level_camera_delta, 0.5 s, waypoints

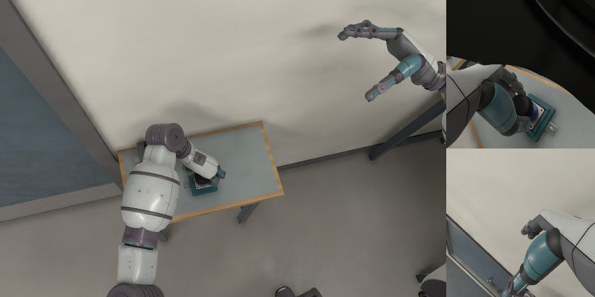R 335 674 442, -94 5 -33, -33 -23 91, 119, tips 21 -14 152, 30 130 154, 6 130 155. L 4 1208 338, 0 100 2, -97 0 26, 44, tips 22 -26 153, 34 -90 155, 9 -90 154. Camera 1284, 6 94 34, 100 -6 0

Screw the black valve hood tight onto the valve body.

R500500501t500500500m500500500 L500502501498503501504t500503500i500497500m500498500
